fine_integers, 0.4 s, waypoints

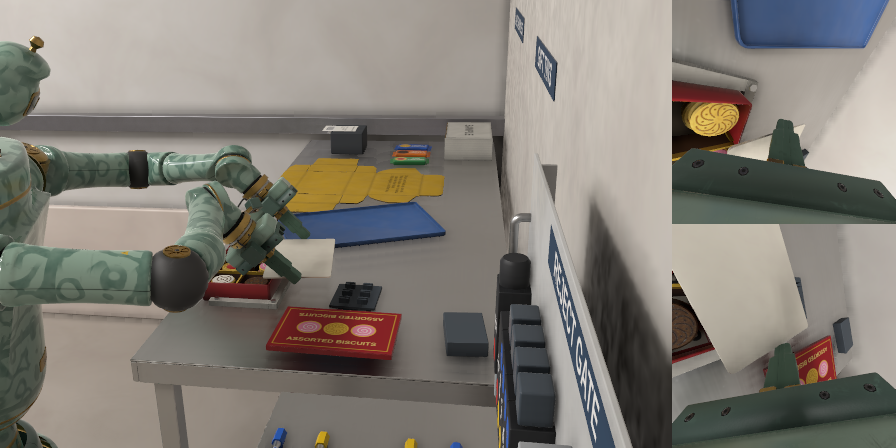R 630 5 78, 70 -6 -72, 68 -26 69, 0. L 682 221 76, 66 -26 -71, 72 -7 69, 0. Base. Camera 488 -1247 651, 17 92 -35, 98 -19 -3
63005,548,7845,20184,15063,7623,0,68159,22102,7647,18515,15500,4786,0,0,0,0

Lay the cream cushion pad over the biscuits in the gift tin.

54679,5058,7913,20680,14259,7364,0,61386,25421,7518,19039,14617,4190,0,8,-27,1
